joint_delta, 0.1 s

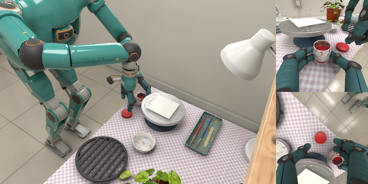R joints 113 50 -77 77 93 -87 -83, 603 -125 69, 0 0 -100, -71 71 0, 60, tips 0 -39 146, 12 38 147, -12 38 147. L joints 57 30 -36 105 -164 41 -66, 611 -36 24, 72 -60 -35, -64 -77 0, 36, tips 0 26 145, 12 -27 146, -12 -26 146. Torso joints 356. Camera 965 -706 717, -36 66 -65, 84 53 7

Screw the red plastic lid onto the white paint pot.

Rt500500500i500500500m500500500 L496515505516510504500485t500472488i500524492m500523493
